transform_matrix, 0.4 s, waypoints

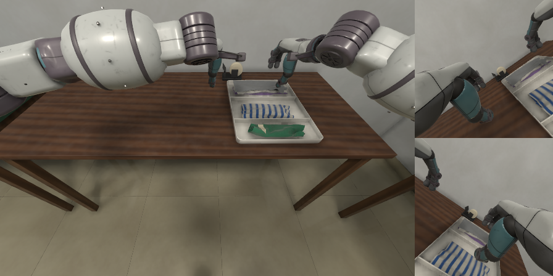R 808 -257 1035, 36 5 -93, 93 10 36, 69, tips 21 13 153, 30 103 154, 5 103 155. L 806 -21 1036, 36 -4 -93, -92 11 -37, 67, tips 21 -15 153, 30 -102 155, 6 -102 155. Base. Head 0 49. Camera 233 0 1321, 66 0 -75, 0 -100 0
right matrix: -0.105 0.926 0.362 0.808 0.994 0.095 0.046 -0.257 0.008 0.364 -0.931 1.035; gripper: 0.069; thumb: 0.021 0.013 0.153; index: 0.030 0.103 0.154; middle: 0.005 0.103 0.155
left matrix: -0.113 -0.925 0.363 0.806 -0.994 0.106 -0.038 -0.021 -0.003 -0.365 -0.931 1.036; gripper: 0.067; thumb: 0.021 -0.015 0.153; index: 0.030 -0.102 0.155; middle: 0.006 -0.102 0.155
base: 0.000 0.000 0.000
head: 0.003 0.849

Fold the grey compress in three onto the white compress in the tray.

right matrix: -0.105 0.944 0.313 0.751 0.994 0.096 0.044 -0.217 0.011 0.316 -0.949 1.044; gripper: 0.075; thumb: 0.022 0.011 0.153; index: 0.030 0.105 0.154; middle: 0.005 0.105 0.155
left matrix: -0.106 -0.945 0.311 0.750 -0.994 0.100 -0.033 0.040 0.000 -0.312 -0.950 1.046; gripper: 0.073; thumb: 0.021 -0.012 0.153; index: 0.030 -0.104 0.155; middle: 0.006 -0.104 0.155
head: 0.004 0.848
